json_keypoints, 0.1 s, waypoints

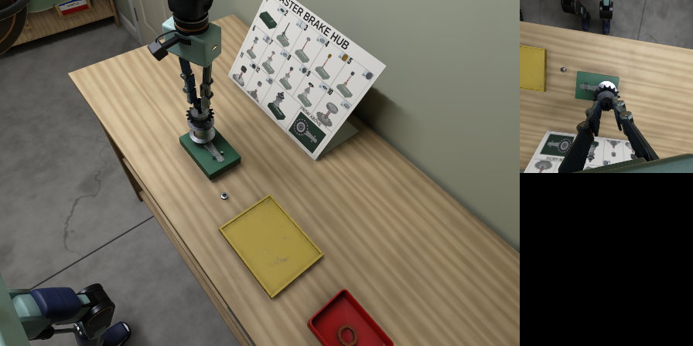R 592 190 1036, -1 1 -100, -38 92 1, 25. Base. Camera 317 -296 1573, 40 37 -84, 77 -64 8
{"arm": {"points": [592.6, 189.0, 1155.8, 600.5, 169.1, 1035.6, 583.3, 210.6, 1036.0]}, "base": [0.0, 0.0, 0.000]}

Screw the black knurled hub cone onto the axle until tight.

{"arm": {"points": [592.3, 189.0, 1141.0, 595.6, 180.5, 1020.9, 587.8, 199.1, 1021.1]}, "base": [0.1, -0.2, 0.000]}
